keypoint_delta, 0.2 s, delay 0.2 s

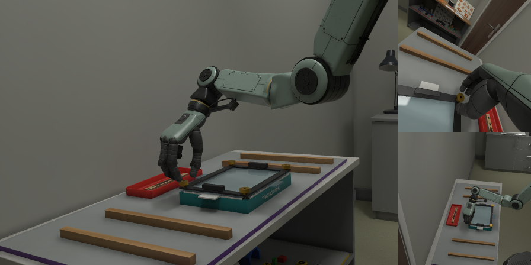R -55 275 1144, 0 100 1, -83 0 -56, 31, tips 19 31 149, 30 81 149, 8 81 149, -13 48 80. Base. Camera 370, -1 15 99, 100 6 0

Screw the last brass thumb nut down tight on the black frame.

R500507501478501515522500479t500500499i500500500m500500500r500500500 B500500500
